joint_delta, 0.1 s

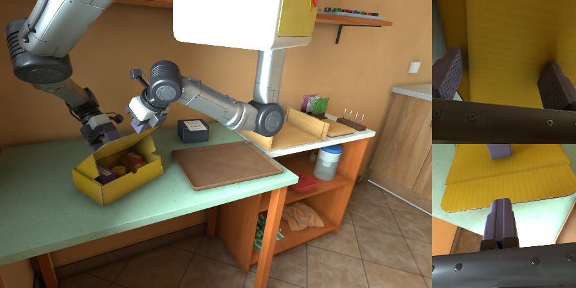R joints -6 0 -60 119 -39 -96 53, 286 45 223, 62 -5 -79, -8 -100 0, 0. L joints 59 3 -105 48 104 -88 -51, 435 33 103, -64 6 -76, -76 7 65, 94. Torso joints 535. Base. Camera -209 522 485, 42 -80 -42, -87 -49 6

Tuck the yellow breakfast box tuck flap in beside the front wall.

R501502503497502505502500 L498499501496502498500500 B500500500
